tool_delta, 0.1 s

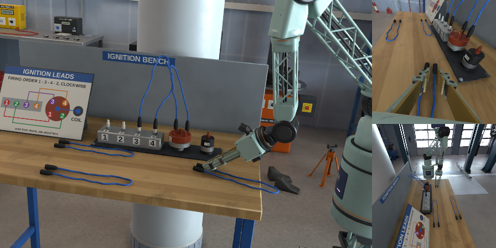R 147 663 1395, -68 64 35, 46 0 89, 29. Base. Camera 692, 2 34 94, 100 -7 0

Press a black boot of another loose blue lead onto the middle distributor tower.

R508501510500500500500 B500500500
